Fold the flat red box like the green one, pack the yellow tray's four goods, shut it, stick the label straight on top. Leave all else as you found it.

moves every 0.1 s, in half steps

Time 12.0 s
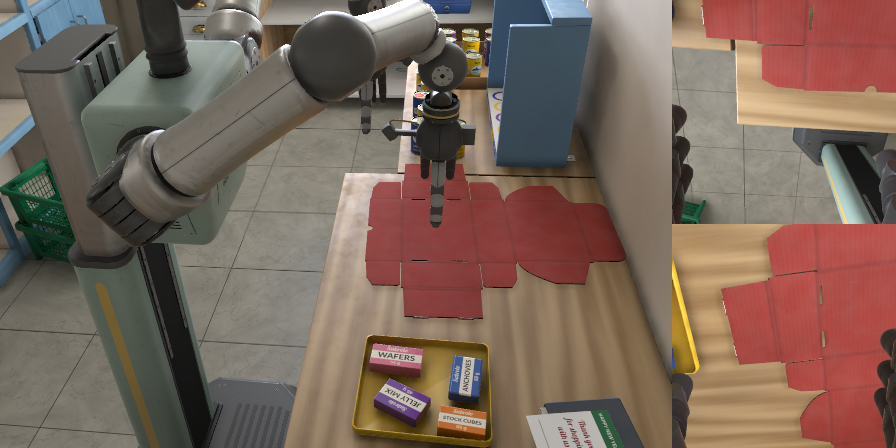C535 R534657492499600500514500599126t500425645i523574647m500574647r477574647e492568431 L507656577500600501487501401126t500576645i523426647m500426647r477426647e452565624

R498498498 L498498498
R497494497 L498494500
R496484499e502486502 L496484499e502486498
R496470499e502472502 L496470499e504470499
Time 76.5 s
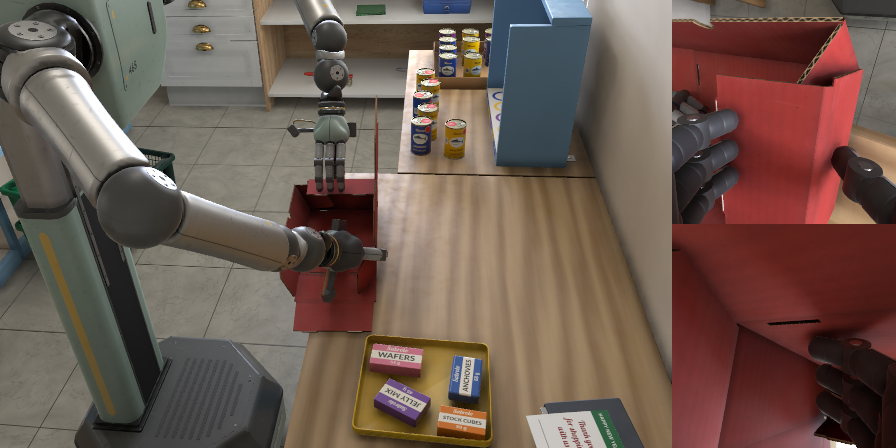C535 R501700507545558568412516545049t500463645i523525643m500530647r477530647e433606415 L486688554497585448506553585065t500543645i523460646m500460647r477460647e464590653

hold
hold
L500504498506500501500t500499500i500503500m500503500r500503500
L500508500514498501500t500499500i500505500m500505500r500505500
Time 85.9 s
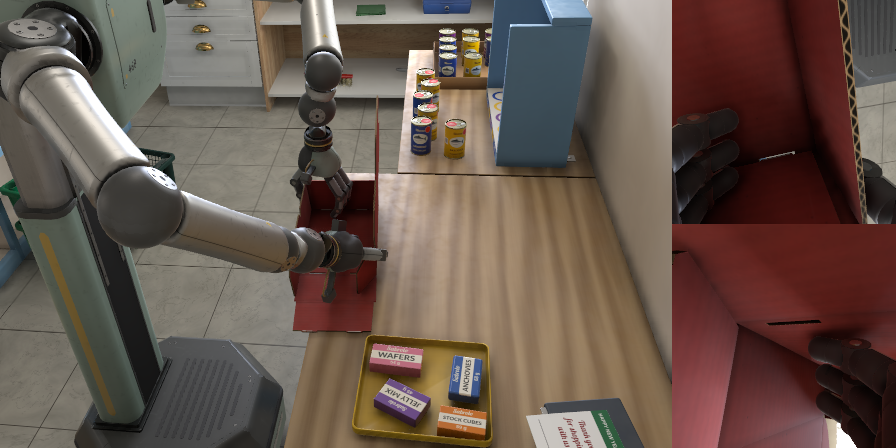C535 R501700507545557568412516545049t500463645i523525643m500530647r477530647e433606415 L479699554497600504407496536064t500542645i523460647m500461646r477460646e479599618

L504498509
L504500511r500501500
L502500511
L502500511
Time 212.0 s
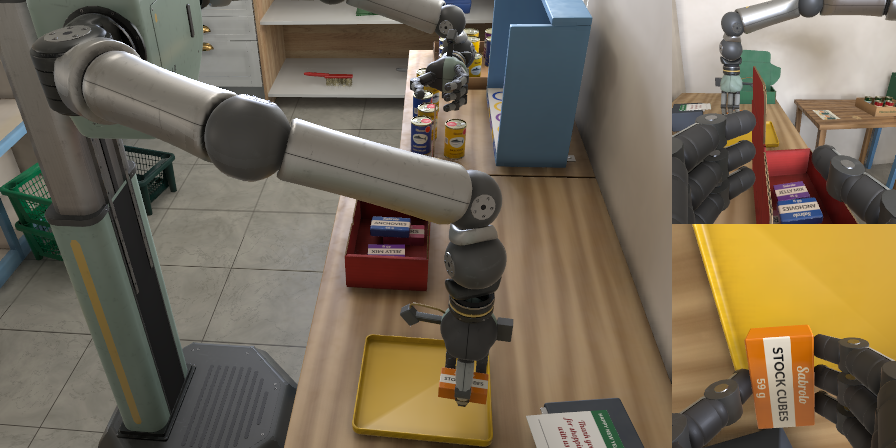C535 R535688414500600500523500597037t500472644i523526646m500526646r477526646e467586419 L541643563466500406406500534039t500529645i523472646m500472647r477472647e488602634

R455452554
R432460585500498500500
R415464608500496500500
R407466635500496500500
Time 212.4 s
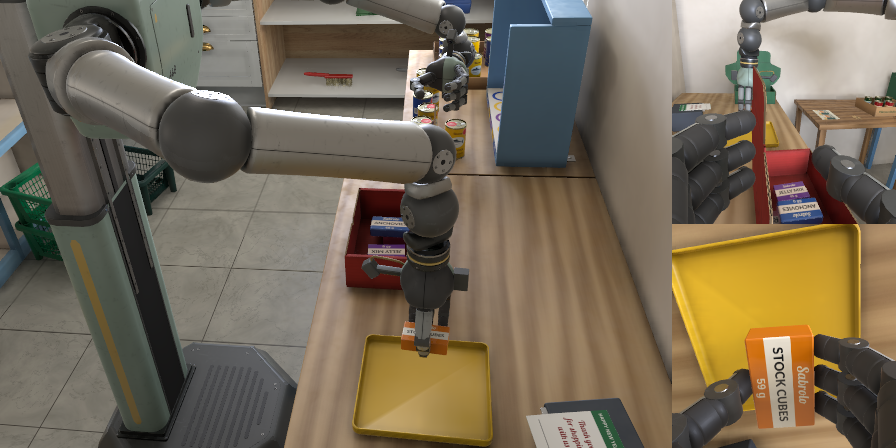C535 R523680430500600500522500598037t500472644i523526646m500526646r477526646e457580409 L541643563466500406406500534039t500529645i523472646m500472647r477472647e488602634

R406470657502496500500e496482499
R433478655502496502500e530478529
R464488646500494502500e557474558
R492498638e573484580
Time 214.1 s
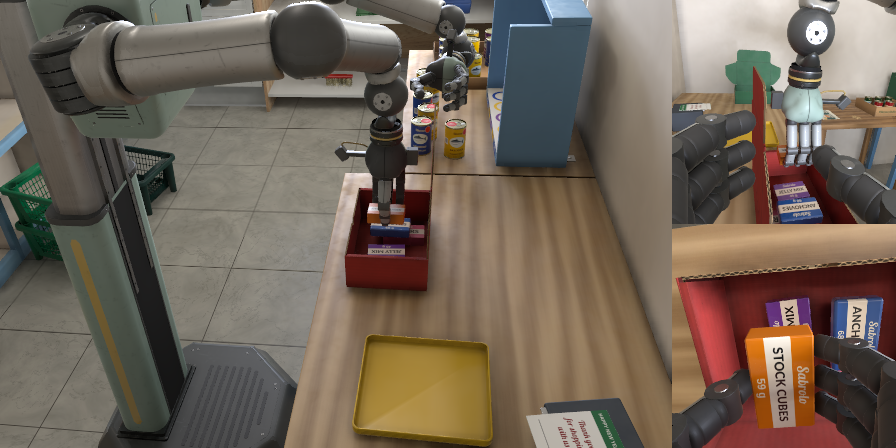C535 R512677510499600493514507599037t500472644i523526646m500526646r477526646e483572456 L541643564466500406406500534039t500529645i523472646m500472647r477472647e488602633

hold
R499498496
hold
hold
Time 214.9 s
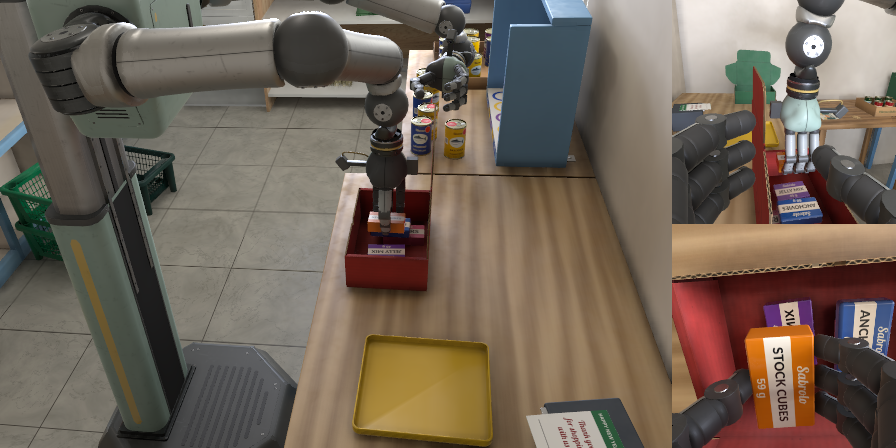C535 R512682510499600493514507599037t500472644i523526646m500526646r477526646e484575456 L541643564466500406406500534039t500529645i523472646m500472647r477472647e488602633

R497560497
R498554498
R497546497
R498534498
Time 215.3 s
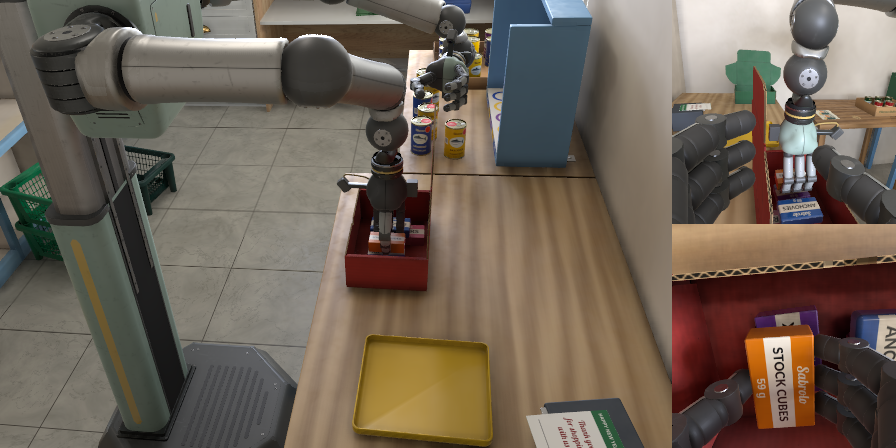C535 R512694509499600493514507599037t500472644i523526646m500526646r477526646e485583458 L541643564466500406406500534039t500529645i523472646m500472647r477472647e488602633

R496526499
R498512498e505506507
Re503498507
hold
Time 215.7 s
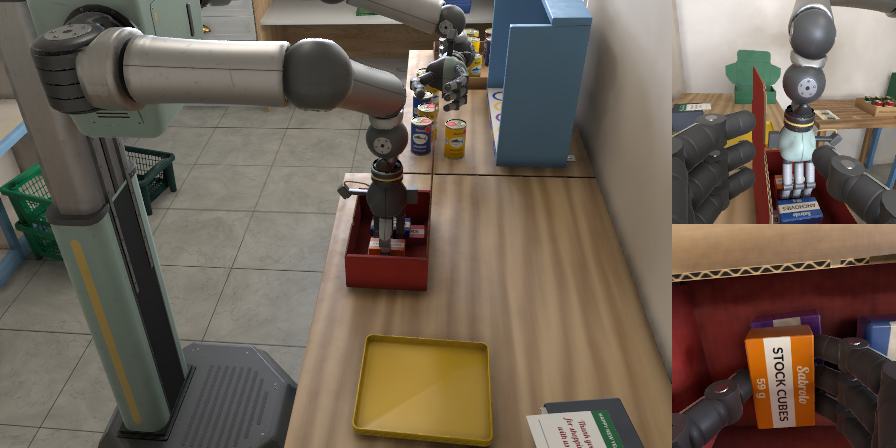C535 R513698509499600493514507599037t500472644i523526646m500526646r477526646e485585459 L541643564466500406406500534039t500529645i523472646m500472647r477472647e488602633

hold
Rt500507498i500496499m500496499r500496499 L494498470t500499500i500501500m500502500r500502500
Rt500502500i500499500m500498500r500499500 L492498443t500495500i500505500m500506500r500505500
R498496500t500499500i500501500m500501500r500501500 L489496422500500502500t500492500i500508500m500509500r500509500
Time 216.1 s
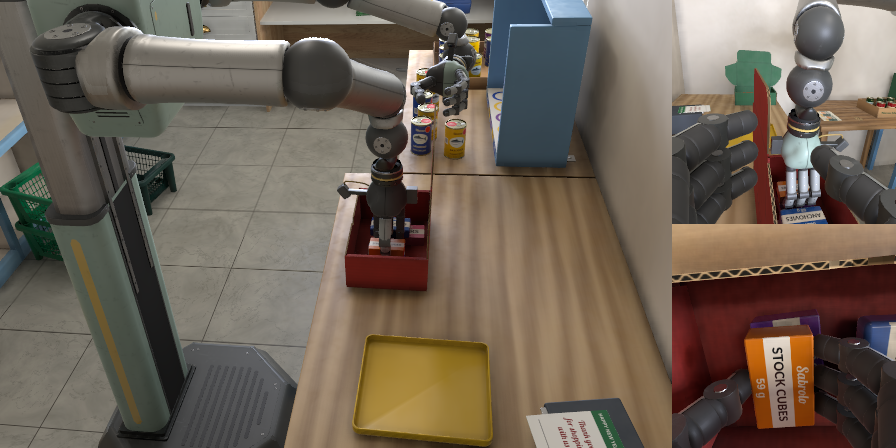C535 R512698510499600493514507599038t500471645i523526646m500526646r477526647e485585459 L541643558466500406406500534036t500528645i523473646m500474647r477474647e489603632

R498488500 L490496416t500489500i500510500m500511500r500511500
R497468503i500501500m500501500r500501500 L491498420t500489500i500511500m500511500r500512500
R499450506t500499500i500501500m500501500r500501500 L490498434t500490500i500510500m500506500r500505500
R498436508t500497500i500503500m500503500r500503500 L491496457t500496500i500505500m500506499r500505499
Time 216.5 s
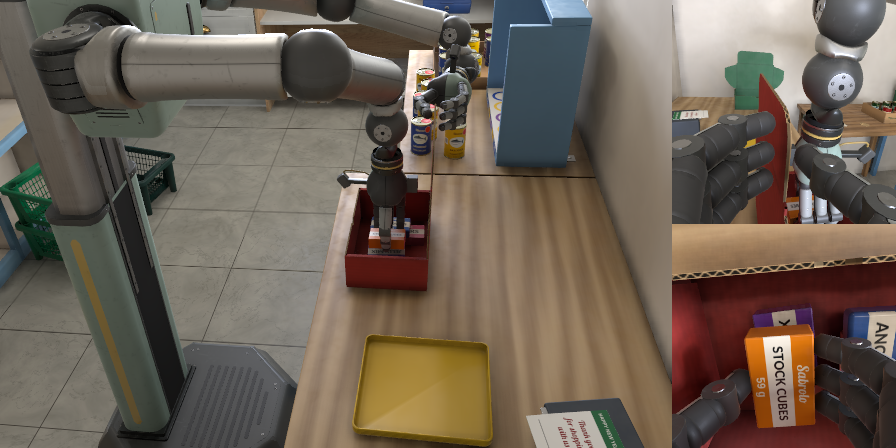C535 R513692510499600493514507599041t500469645i523528646m500528647r477528647e485582458 L539643542465499406406499535013t500517645i523485646m500486647r477486647e490610626

R497430505t500493500i500507500m500507500r500507500 L495496478t500498500m500501500r500501500
R497432493500502500500r500507500 L495498493t500495498i500502499m500504499r500505499
R493440474504506501500t500496500 Lt500499500i500501500m500501500r500501500
R486442425508518500500e468462411 L497498497t500498500r500501500
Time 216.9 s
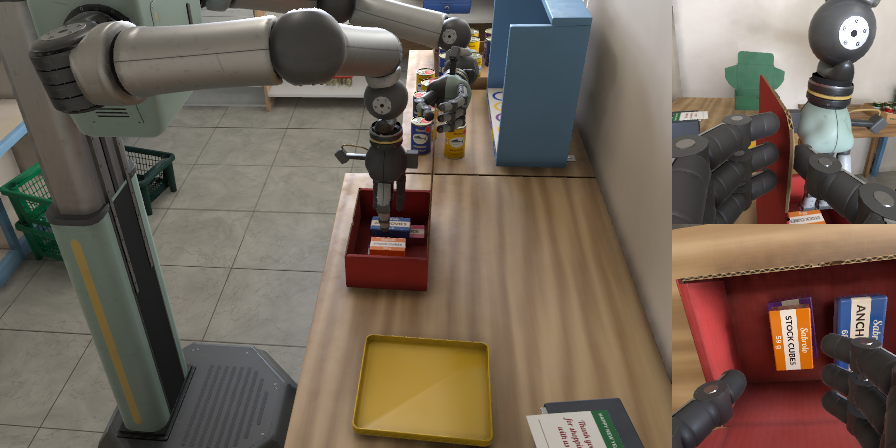C535 R512677508499600495517505598053t500464645i523534646m500534647r477534647e483573454 L539643540466499406406499534007t500513644i523488646m500489646r477489646e489611626

R476444376515530499500e441462360 L497496495500500498500t500493498i500504499m500504499r500504499
R470446348518536500500m500501500e412468333 L493496494499500487500t500486494i500508497m500508497r500507497
R469450342523536499500e389486334 L491494496496502472500
R472458367521530498500e389498365 L490494500494504452500t500504502i500499501m500498501r500497501
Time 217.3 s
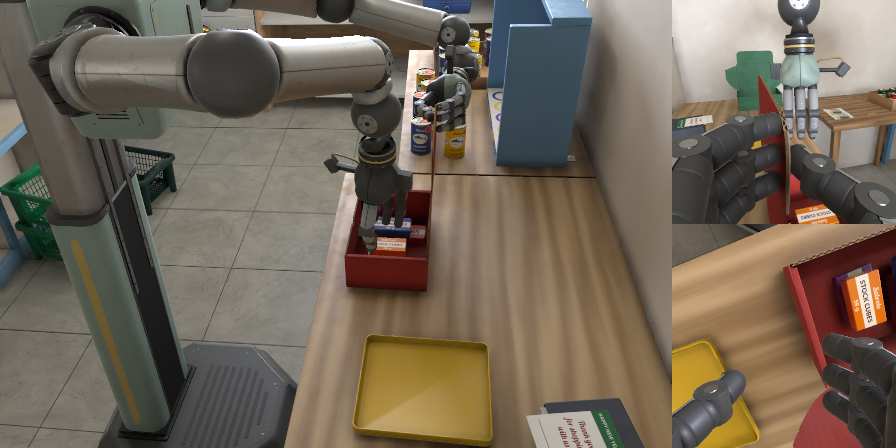C535 R506666476501600510542491590054t500464645i523535646m500535647r477535647e465567420 L538643539465503406407513535000t500509643i523490645m500491646r477493645e489611627

R479464399521524498500e401508400 L487494501492504433500m500497501r500496502
R492468443518508494500e426510435 L485496505492506425500t500505502i500500501m500497501
R503472478515488487500e451506463 L480498506494508423500
R513478497513466478500e463506473 L478502505497510420500m500500501
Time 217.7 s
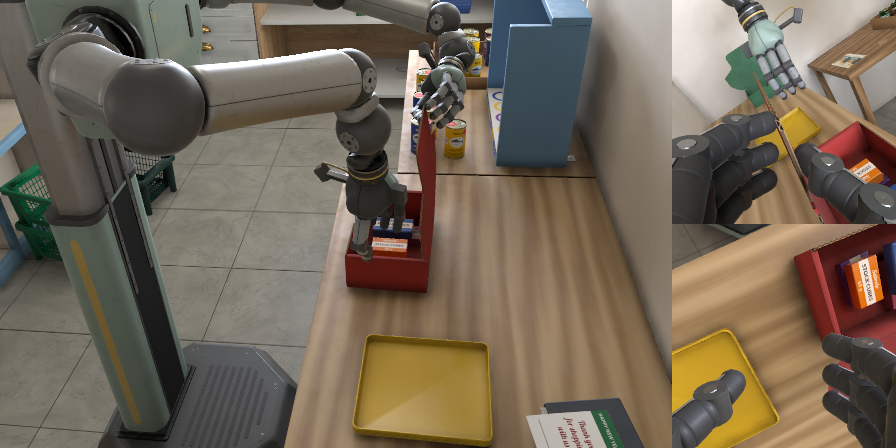C535 R506659466507597523540476588054t500464645i523535646m500535647r477535647e447568404 L535642539466518408431561538010t500517646i523485648m500489647r477489647e487605634

R523480499513448468500e461510473 L476506505498510416500t500498500i500503500
R531480497513430458500e459514472 L475508503500508416500t500496499i500506499m500501500
R534482493513416452500e464516478 L473512500504506419500t500494499i500509498
R532486495510422455500 L480514500505504431500t500493498i500511497
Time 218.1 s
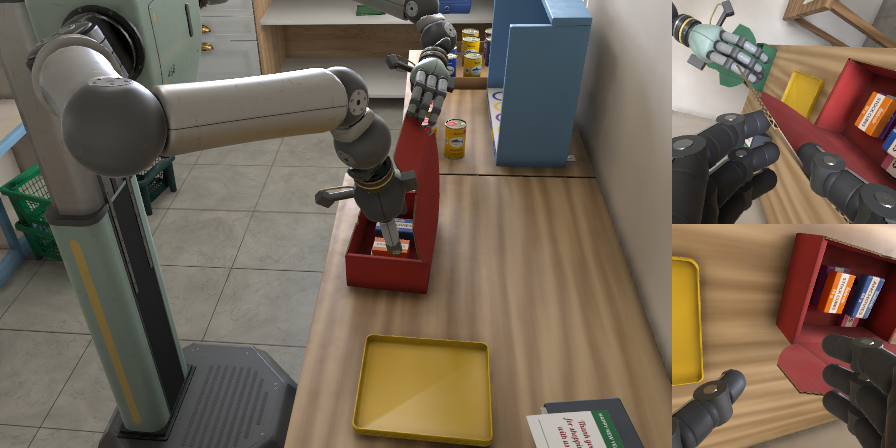C535 R513655466519589540481463591054t500464645i523535646m500535647r477535647e438571398 L530645540476537410480589541012t500519647i523482649m500489647r477489647e481599645

R526490495506436462500 L487514501503502447500t500492498i500512497
R521494497505444466500 L491512502502500455500t500491497i500513496
R521494498505446468500 L489512502501500457500t500490496i500514496
R527492498507432461500 L489518502498498442500t500490496i500515495
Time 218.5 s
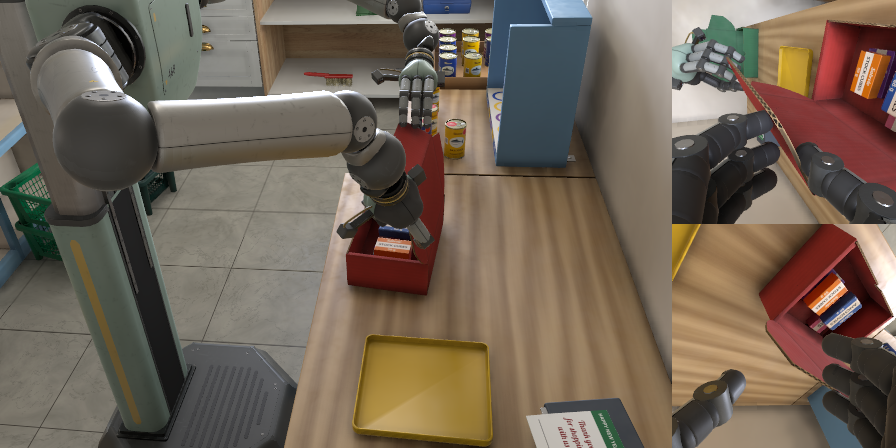C535 R518654465521583551442468575054t500464645i523535646m500535647r477535647e436573396 L529647540487543410507590542010t500517647i523484648m500489647r477489647e476598651

R535488498506418452500e528496514 L489524504494498427500t500489496i500515495
R535490498506418452500e542492524 L489528504491498418500t500489495i500516494
R533488499505430458500e545490526 L493530503490498416500t500489495i500516494
R525492499505450470500 L498528502491498422500t500488495i500517494
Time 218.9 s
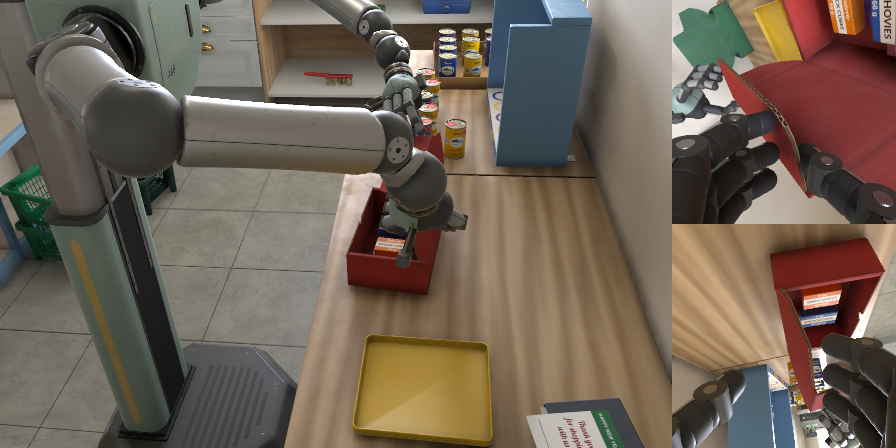C535 R525652465513574566404492528054t500464645i523535646m500535647r477535647e442572400 L528653540511538408554575537009t500516646i523485648m500489647r477489647e466602659

R514494501504470480500 L502522502490498434500t500488495i500517493
R504496501502486490500 L500512500495498458500t500488495i500518493
hold
Lt500488495i500518492
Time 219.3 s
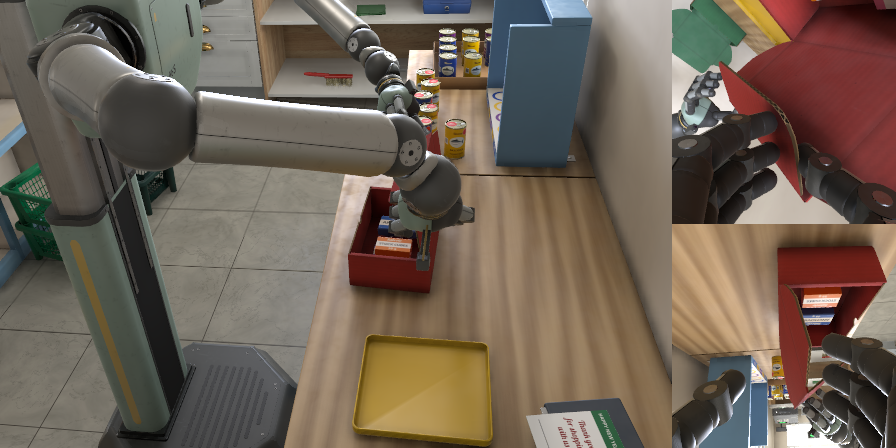C535 R527651465510572569401500514054t500464645i523535646m500535647r477535647e445571402 L528656540522528407575556535007t500514645i523487648m500489647r477489647e463606660

L498498502500500498500t500488495i500518492
Li500518492
Lt500488495i500518492
hold
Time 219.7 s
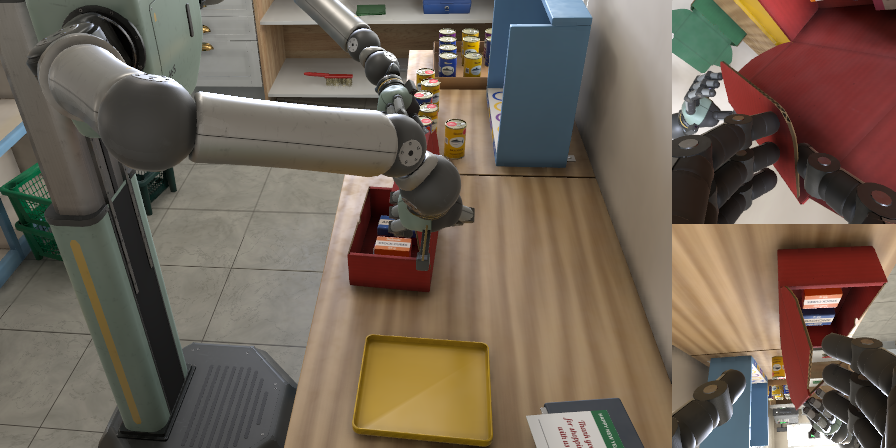C535 R527651465510572569401500514054t500464645i523535646m500535647r477535647e445571402 L528657540522528407575556535006t500513645i523488647m500489647r477489647e463606660

L500496500t500488495i500518492
R498498502
hold
hold
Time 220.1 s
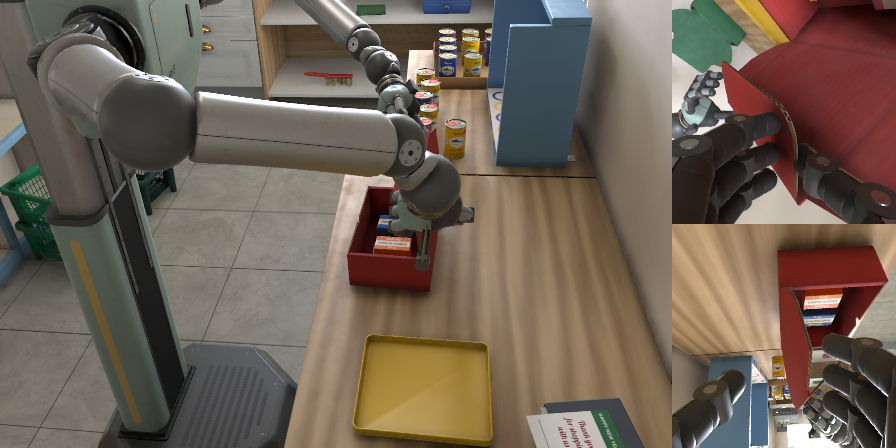C535 R527651465510572569401500514054t500464645i523535646m500535647r477535647e445571402 L529656540522528407575556535005t500512645i523489647m500489647r477489647e463606660

R497500503t500501500i500499500m500499500r500499500 L485492501504500528500t500490495i500517492m500499500r500499500
R497502505t500504500i500496500m500495500r500495500 L477486503509500561500t500494496i500513493m500495500r500496500e515470497
R499504506t500505500i500495500 L480482506513500581500t500499497i500507494m500492500r500492500
R499506506t500505500i500495500m500495500r500495500 L490482506514502587500t500505498i500500495m500489500r500490500
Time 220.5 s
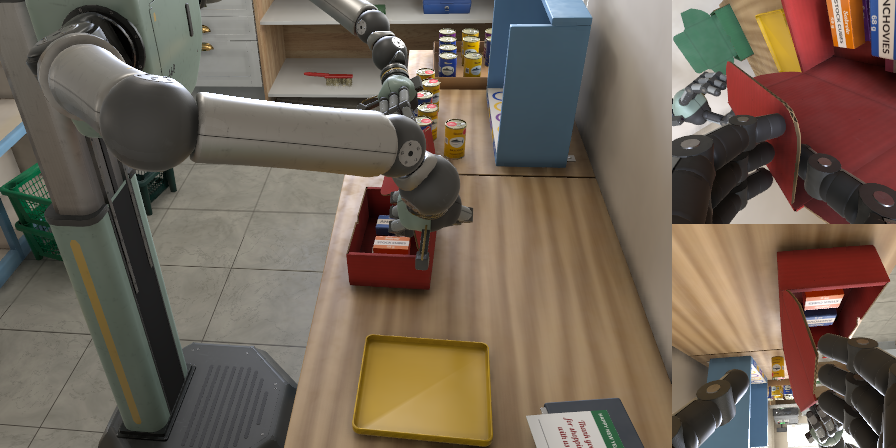C535 R527652466510572569401500514047t500467645i523531647m500531647r477531647e446572402 L525654541507541409543581539011t500513643i523492644m500484647r477484647e466601659

R499506506t500501500i500499500m500499500r500499500 L500478510514502585500t500510498i500496497m500488500r500488500
R501506506t500507498i500497499m500496499r500496499 L504478519513502572500t500513499i500491499m500489500r500490500
R500504508t500501500i500499500m500498500r500498500 L504484540509502545500t500513501i500486501m500493500r500493500
R498504508t500503500i500498500m500498500r500498500 L505488559t500510502i500485502
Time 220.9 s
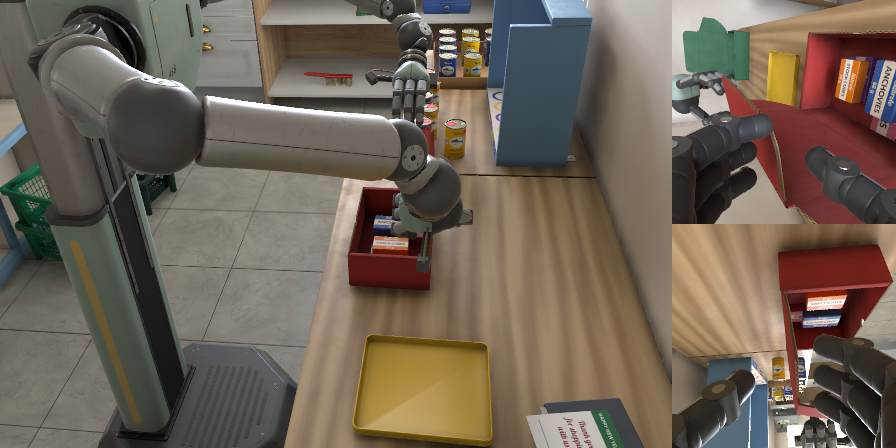C535 R528654467510572569401500514040t500470644i523529646m500528646r477528646e447573402 L526651546487545412506589545033t500524642i523483642m500473647r477474647e472598655

R496504509t500509498i500495499m500495499r500495499 L507490569i500487503
R496504507t500500501i500500501m500499500r500499500 L509494563499502496500t500503502i500493504
R497504505i500500501m500501500r500501500 L510500545502510484500
R500504502 L516504528503522468500e519474488
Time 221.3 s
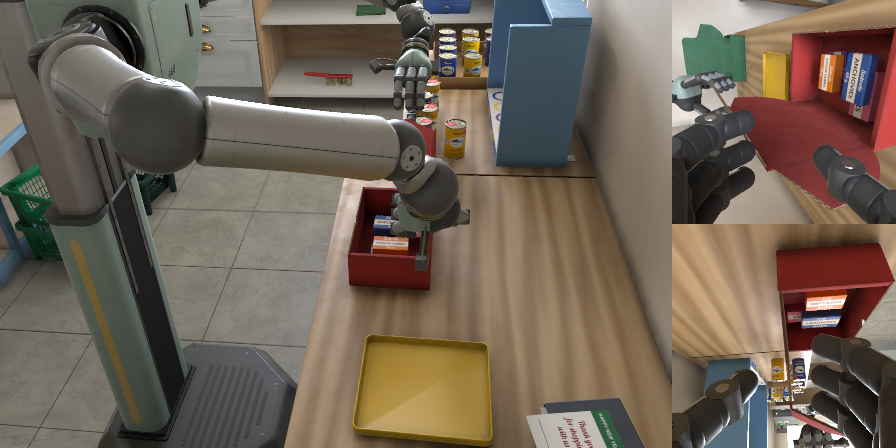C535 R527655469510572569401500514038t500472645i523528647m500527646r477527646e447573402 L528650560486547413514588545040t500530645i523471646m500472647r477472647e469595658

L521506515503538447500e539464474
Rt500499500 L526506512503548433500
L521506509504546435500
L515506507504540444500
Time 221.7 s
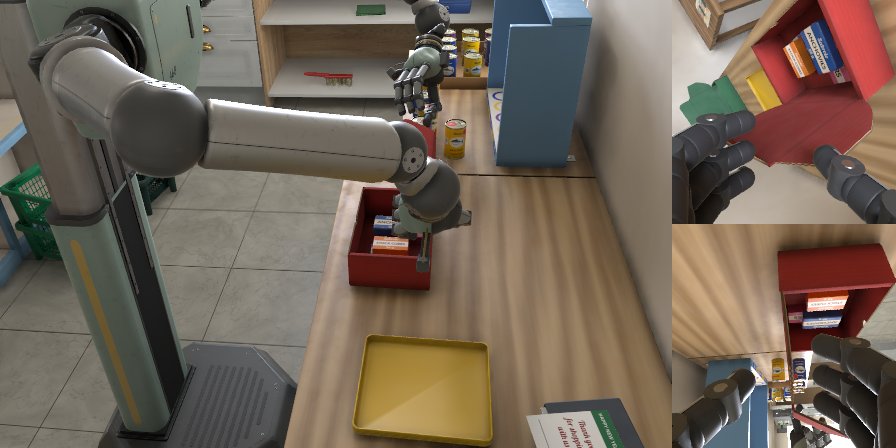C535 R528655469510572569401500514040t500470645i523528647m500528646r477528646e447574403 L533652562481556419563570534040t500530645i523472647m500472647r477472647e476587652

L513504505503534449500
L516504503503536447500
L520506504504546435500
L521508505505554423500
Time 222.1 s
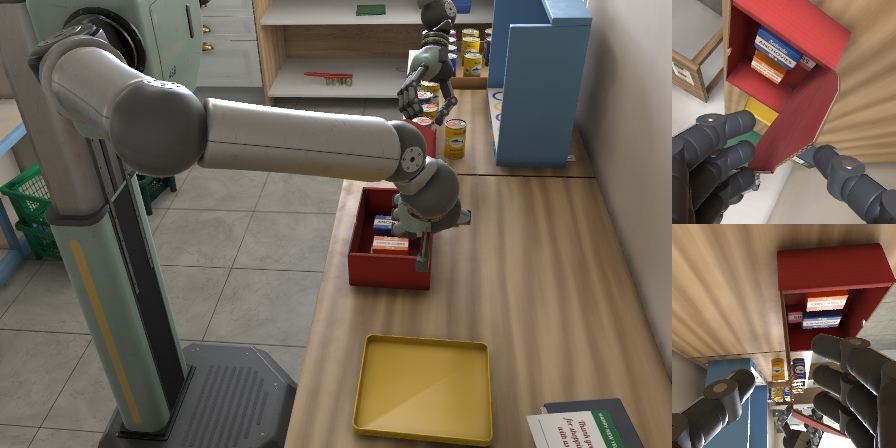C535 R528655469510572569401500514040t500470645i523528647m500528646r477528646e447574402 L537653563483564425591540514040t500530645i523472647m500472647r477472647e479581648

L521508505503550429500
L516506503504540444500
L507502504503522468500
L502500502
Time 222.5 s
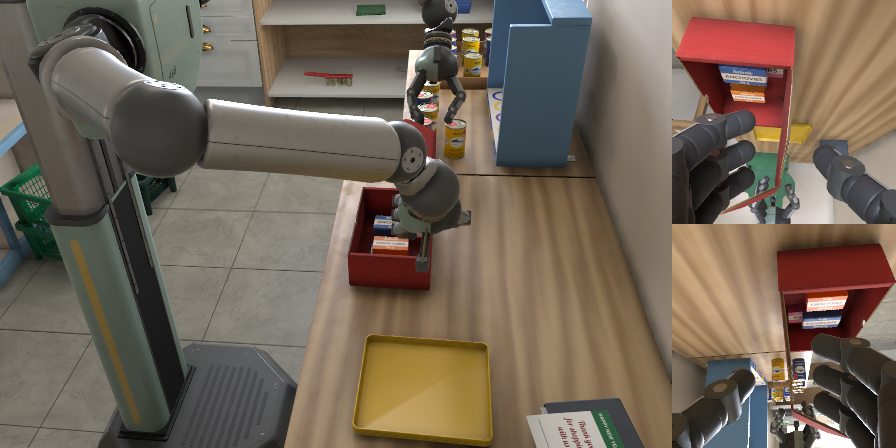C535 R528655469510572569401500514040t500470645i523528647m500528646r477528646e447574402 L541655564490572431599500486040t500530645i523472647m500472647r477472647e480577647

hold
hold
hold
R498514516498500498500t500504500i500496500m500497501r500497501 L493514484498500498500t500496500i500504500m500504500r500504500e508504493
R497530532499502496500t500505500i500494500m500496501r500496501 L490530471499502494500t500495500i500505500m500506500r500505500
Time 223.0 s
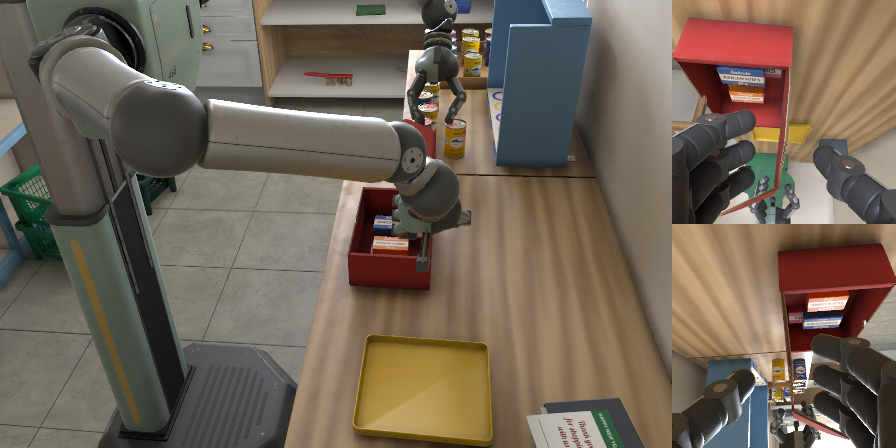C535 R528656469510572569401500514040t500470645i523528647m500528646r477528646e448574403 L541655564491572431599500486040t500530645i523472647m500472647r477472647e480577647

R499540543499502494500t500505500i500494500m500495500r500495500 L490540463499502494500t500495500i500505500r500505500
R499542543499502494500t500505500i500494500m500494500r500494500 L490540461497502493500t500495500i500505500m500506500r500505500
R499528533t500505500i500494500m500494500r500494500 L490530471499500494500t500495500i500505500m500506500r500505500
R498516520500502498500t500505500i500494500m500495500r500494500 L493516484t500495500i500505500m500506500r500505500
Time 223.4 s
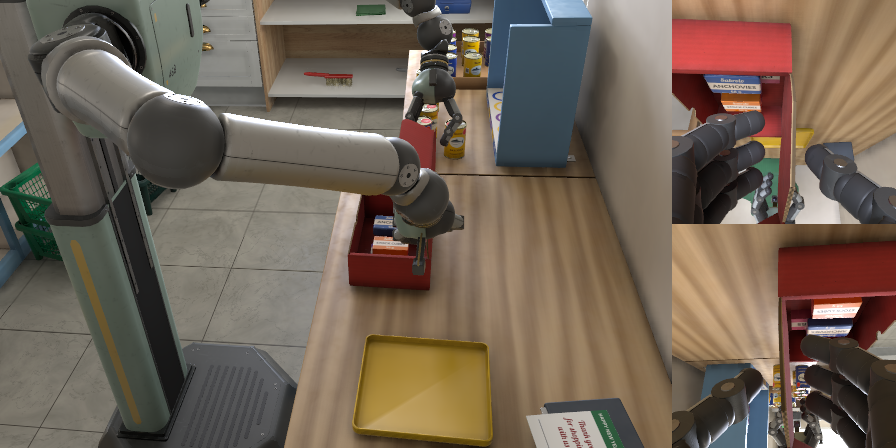C535 R528665478514572568401504515027t500477645i523520647m500521647r477521647e450579404 L540665556493572431599495485026t500523645i523479647m500480647r477479647e483581645

R496506509t500505500i500494500m500494500r500494500 L495504493498500498500t500495500i500505500m500506500r500505500
Rt500505500i500494500m500494500r500494500 Lt500495500i500505500m500506500r500505500
Rt500505500i500494500m500494500r500494500 Lt500495500i500505500m500506500r500505500
Rt500505500i500494500m500494500r500494500 Lt500495500i500505500m500506500r500505500
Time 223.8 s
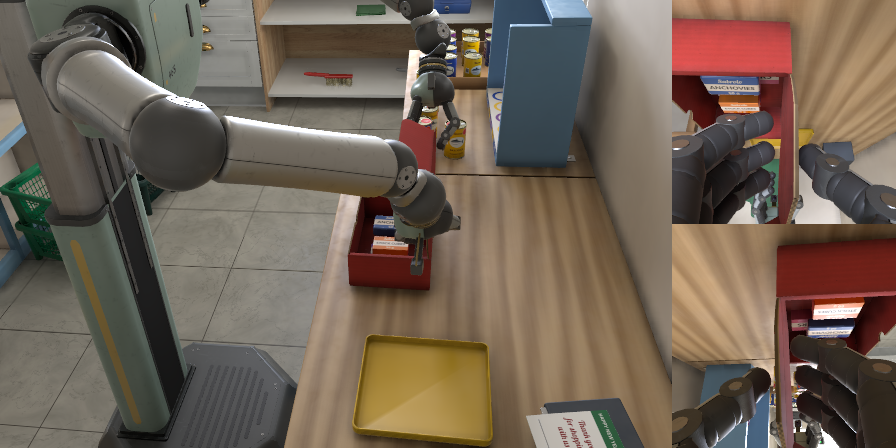C535 R528666479514572568401504516015t500482645i523513647m500515647r477514647e451579404 L539665555494572430599494485014t500518645i523484647m500487647r477485647e483582644

Rt500505500i500494500m500494500r500494500 Lt500495500i500505500m500506500r500505500
Rt500505500i500494500m500494500r500494500 Lt500495500i500505500m500506500r500505500
Rt500505500i500494500m500494500r500494500 Lt500495500i500505500m500506500r500506500
R496498499500502500500t500505500m500494500r500495500 L496498501500498500500t500499500i500505500r500506500
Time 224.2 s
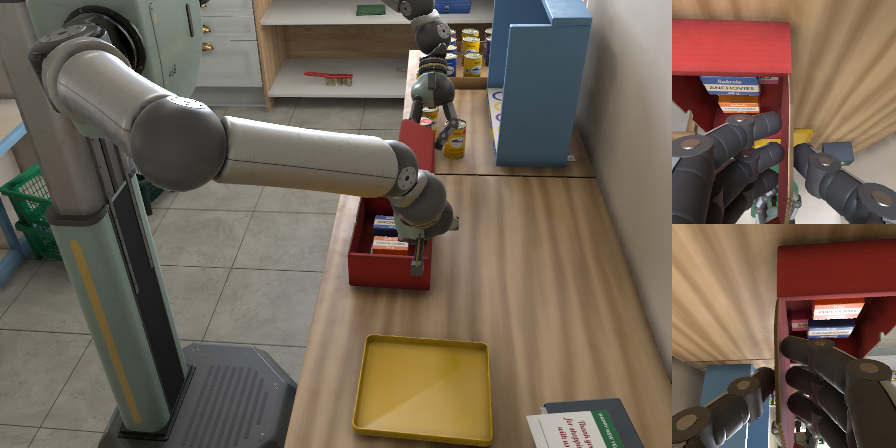C535 R528666479514572568401504516003t500487645i523507648m500508647r477508647e451579404 L539665555494572430599494485002t500513645i523490647m500493647r477490647e483582644

R494498501502510502500t500503500i500498499 L492498500501488504500t500501500i500505500r500506500
R489498504504524509500t500510495i500493496m500495497r500494497 L488500499499472512500t500494498i500502499m500504498r500502499
R480500508508548518500t500521489i500488494m500490494r500488494e468514479 L478500499497448522500t500483492i500507496m500509495r500506496
R473500510511568525500t500528482i500485492m500486492r500484491e455514470 L467500499495430530500t500473486i500511494m500514493r500511494
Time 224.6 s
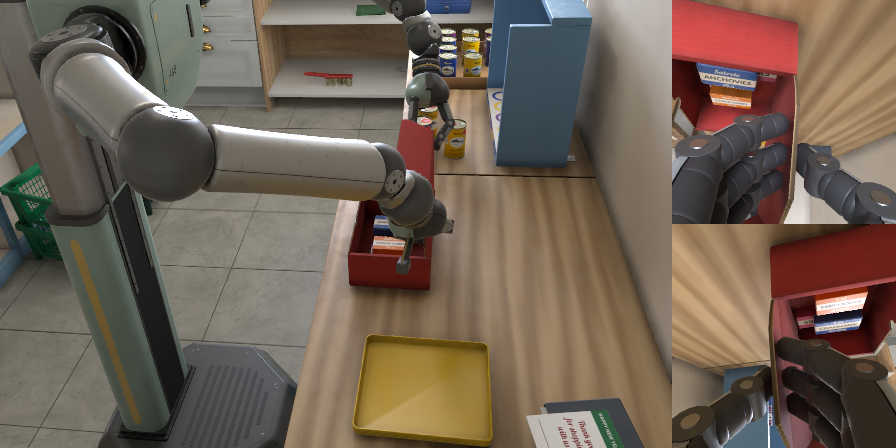C535 R527666480520571567404499529000t500489645i523504646m500505647r477506647e446581401 L538666555500571430600500499000t500513645i523494646m500496647r477494647e478584650

R468498515512570521500t500527483i500487494r500483491 L462500496494426525500t500473484i500511494m500515492r500515492
R469500518512566511500m500486493r500481490 L465500492492432517500i500509496m500516492r500517492e464518535
R473500521511562505500t500526484 L468500487490438508500r500517491
R476502523512562501500 L471502481489438504500
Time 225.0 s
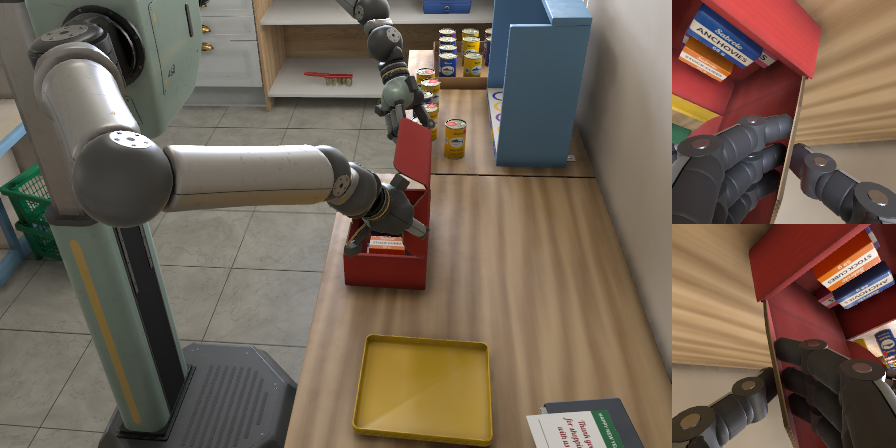C535 R521666484546569556435484574000t500490644i523502646m500505646r477507647e436585396 L531666553529569434583516553000t500510644i523497644m500496647r477493647e469589659

R481504529509562496500 L474504478490438500500
R485504531508562493500 L475504474490438498500
R489502532510556494500 L479504473488444497500
R495502532511550494500e549526527 L486502472488450497500e536524469
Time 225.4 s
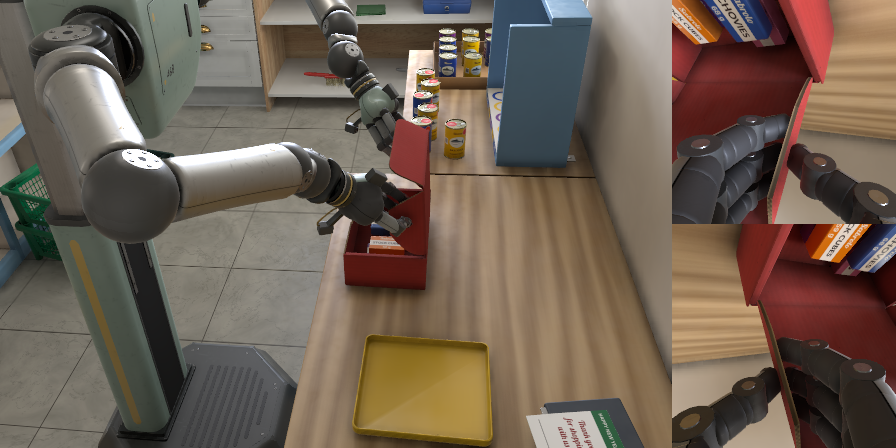C535 R518667489568565534472480594000t500491644i523503646m500505646r477507647e439591397 L526666548556564448553521582000t500510644i523496645m500495647r477493646e469595658

R498502526510540492500e547526529 L491502477489460495500
R497502524506530489500e539530527 L490502479492470492500t500476486i500511494m500517491
R490504518503514486500e512540513 L487504487492486488500
R485506513500502482500e492554507 L483506492496496483500e486554499
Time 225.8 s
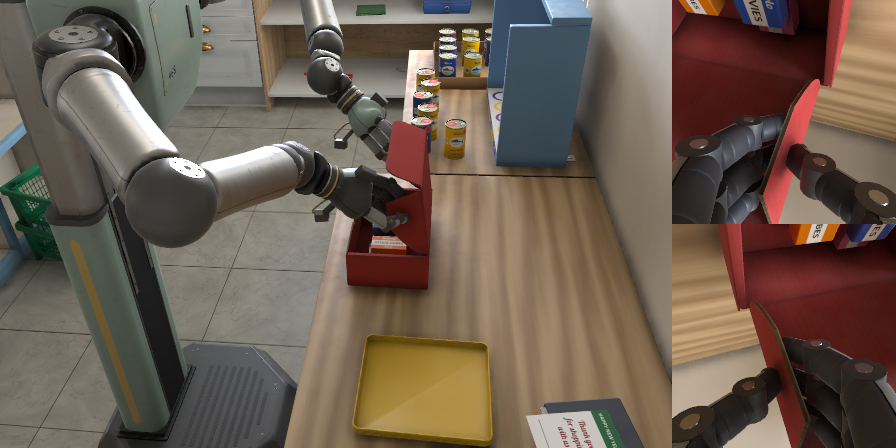C535 R517667493578559521493475597000t500491644i523504647m500505646r477506647e446598402 L525667545570558458534525591000t500509643i523495645m500495647r477494646e474601653

R482508506497498479500t500525485i500484492e488562508 L484508498498500479500e477564503
R484510507495498478500e498568518 L484510498497502477500i500514493e480566496
R485514505493498476500e504576528 L485514501497504475500e482568488
R487516503493498474500e501580531 L485514503498502473500e483570482
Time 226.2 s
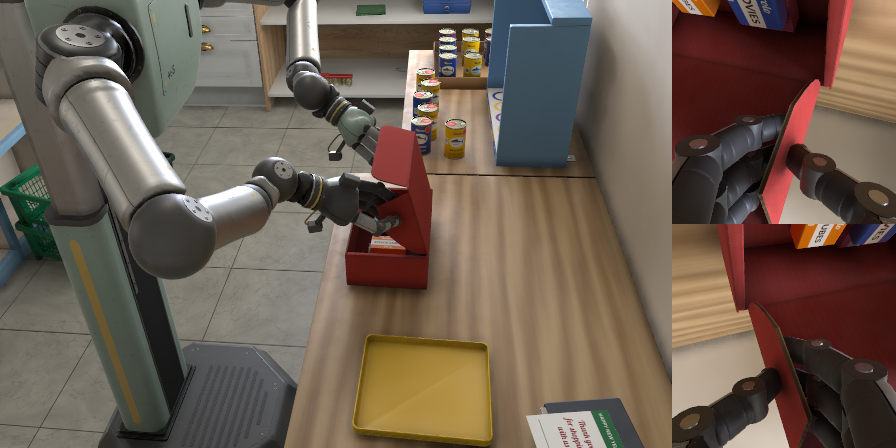C535 R514670493586548519490479597000t500491644i523505647m500505647r477505647e444611404 L521670546577547457537521590000t500509643i523495645m500495647r477494646e469614653

R485520503492498470500e488590534 L483518502499502469500e483576474
R481526502492498463500e469604536 L481524504498502463500
R480530500491498459500e457600536 L481528504499502459500
R482532500489498459500e456584533 L483530504499502459500
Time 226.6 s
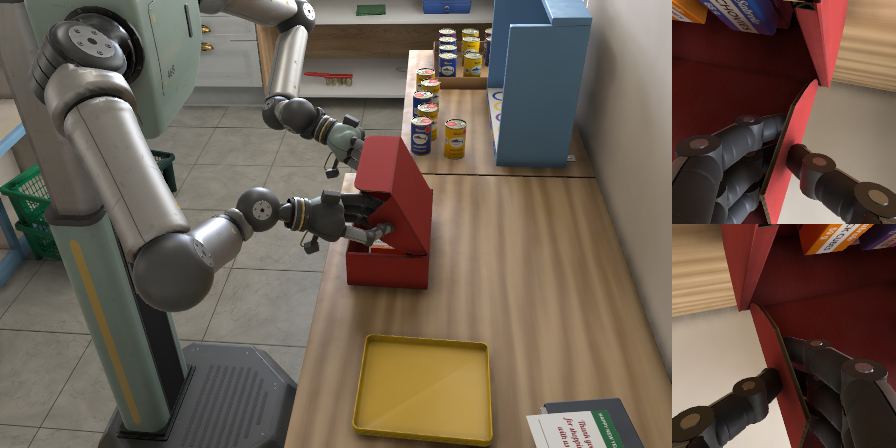C535 R510674494594528519485486598000t500491643i523504647m500505647r477506647e438631411 L517674547585528456542513590000t500509643i523495645m500495647r477494646e464629647

R485530501489498465500e463562529 L485526503498502463500e469560475
R490522500492498474500e473542521 L489518502500502471500e469546485
R494514501494498482500e483524513 L494510501500500484500e479528491
Rt500524486m500485492 L496502499t500477487m500518491r500516492e493512494
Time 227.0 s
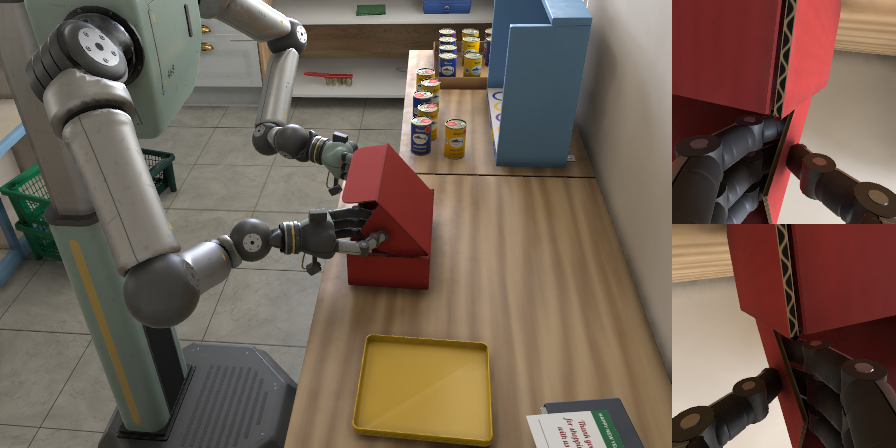C535 R507678493598511519482494598000t500491643i523504647m500505647r477506647e432640415 L515678547588510454545505589000t500509643i523495645m500495647r477494646e459638644

hold
hold
L498498500t500478488m500517491r500515492
Lt500489495i500506497m500508496r500507497
Lt500501500i500500501m500501500r500501500
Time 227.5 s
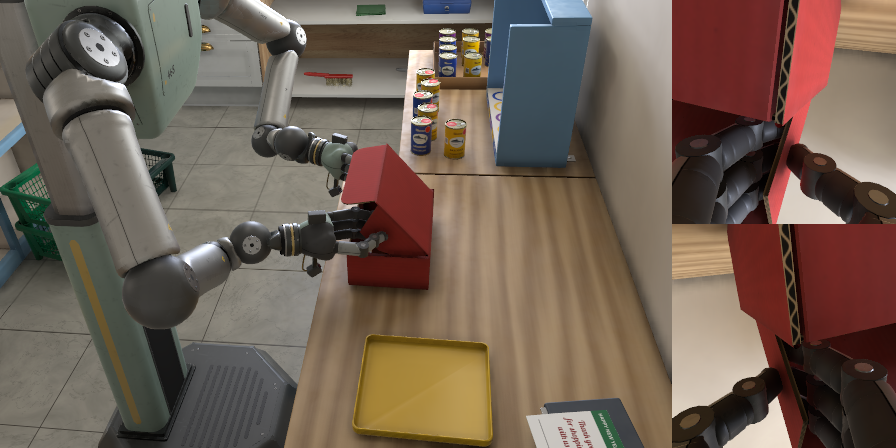C535 R507678493598510519482494598000t500491643i523504647m500505646r477506647e432640415 L515678547589509455545505589000t500510644i523495645m500495647r477494646e458639644

Li500499500m500499500r500499500
hold
Lt500500499i500499499m500499499r500499499
Lt500501500i500498500m500498500r500499500
Lt500505500i500494500m500494500r500494500
Lt500511500i500489501m500488500r500490500
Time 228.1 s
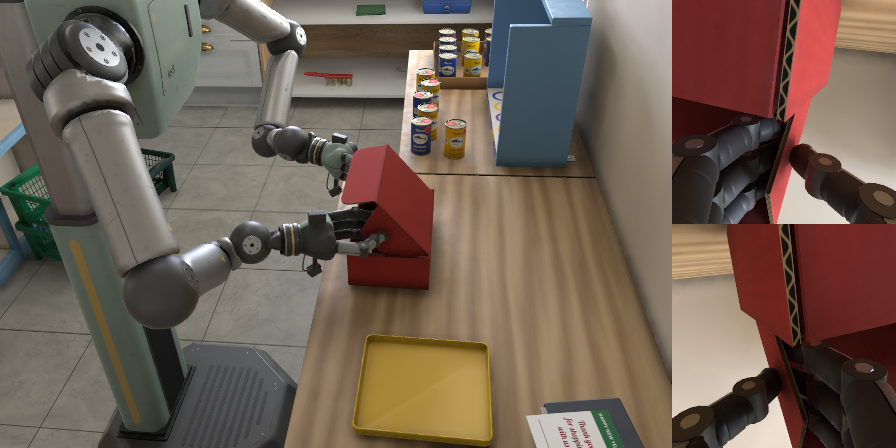C535 R507678493598510519482495598000t500491643i523504647m500505646r477506647e432640415 L515678547589509455545505589004t500513644i523492645m500492647r477491646e458639644

Lt500515500i500486501m500486499r500487500
Lt500514501i500486501m500486500r500487500
Rt500524487r500481490 Lt500513501i500486501m500487500r500487500
Lt500510500i500489500m500489500r500490500
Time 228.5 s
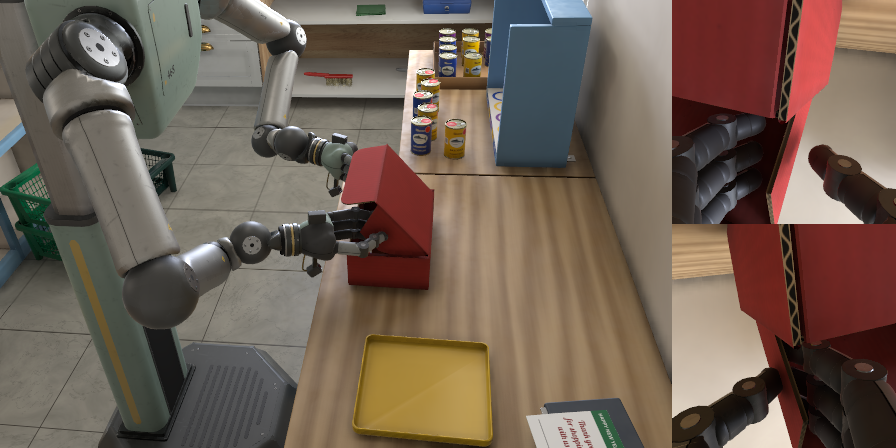C535 R507678493598510519482495598000t500491643i523504647m500505646r477506647e432641415 L515678547589509455545505589035t500528645i523476647m500476647r477476646e458639643

Lt500505500m500493500r500493500
hold
hold
hold
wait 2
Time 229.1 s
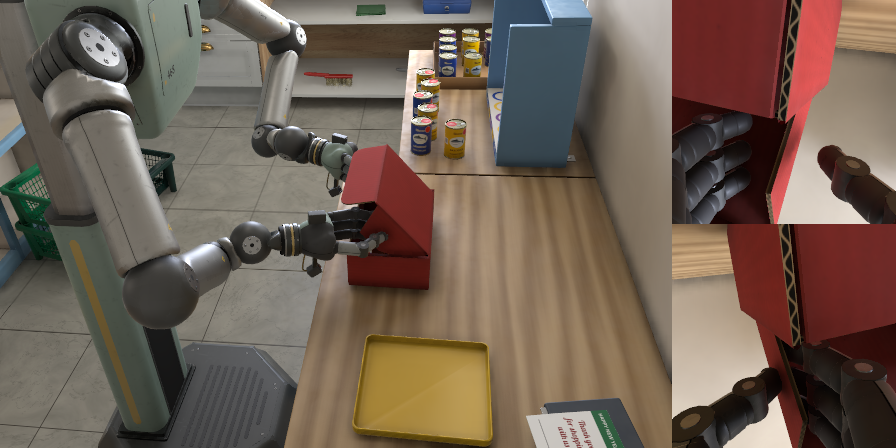C535 R507678493598510519482495598000t500491644i523504647m500505646r477506647e432641415 L515678547589509455545505589046t500533645i523469646m500469647r477469647e458639643

L487498501
L471496504e473512510
L450492505e451518518
L434492510e436522523
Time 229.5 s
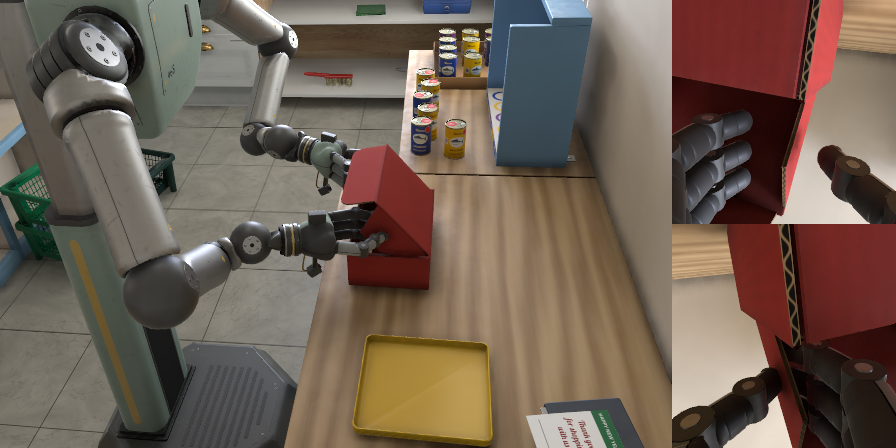C535 R507678493598510519482495598000t500491644i523504647m500505646r477506647e432640415 L508677548588510454545505589046t500533645i523469646m500469647r477469647e453641646

L423490516e425520526
L411490523e411514534
L433486532502508500500e429478552
L470482545503520505500e469426575
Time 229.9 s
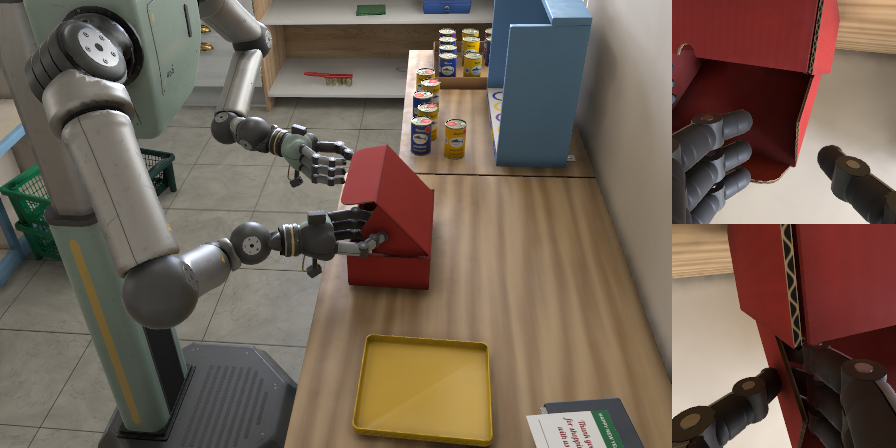C535 R507678493598510519482495598000t500491644i523504647m500505646r477506647e432641415 L492675553586511451549505587046t500533645i523469646m500469647r477469647e436642654

L506478548506534510500
L518476549511546515500
L519476551513552517500
L518476549514554520500
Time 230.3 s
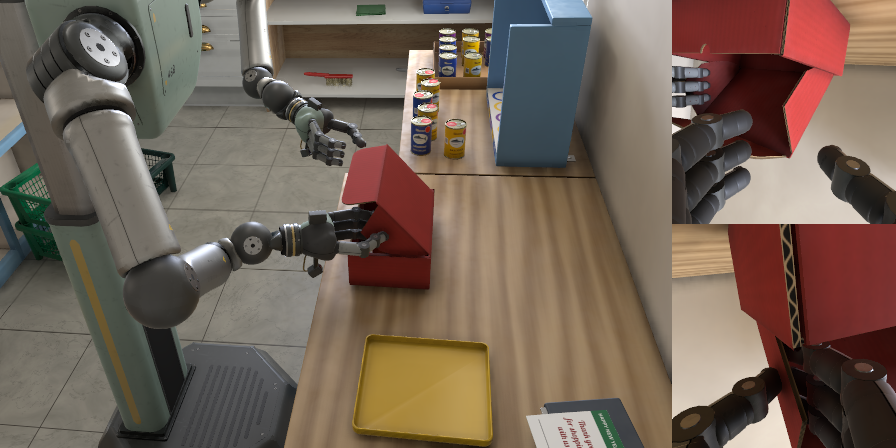C535 R508678494598510519482495598000t500491644i523504647m500505646r477506647e432641415 L495670564564524427574505567046t500533645i523469646m500469647r477469647e436611672

L521474544522556519500
L523472534529556519500
L526464522533556518500
L528452494541552511500
